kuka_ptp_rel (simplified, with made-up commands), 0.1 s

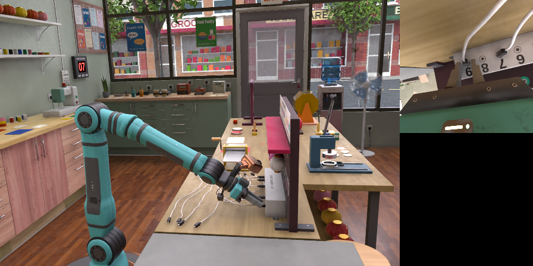R joints 3 -4 121 42 11 -42, 754 -14 46, 81 8 -57, -6 100 5, 22. Camera 837 -1277 611, -23 95 -22, 97 23 -4

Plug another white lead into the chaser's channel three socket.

PTP_REL {A1 0.05, A2 -0.49, A3 0.46, A4 2.12, A5 -0.53, A6 -1.95}
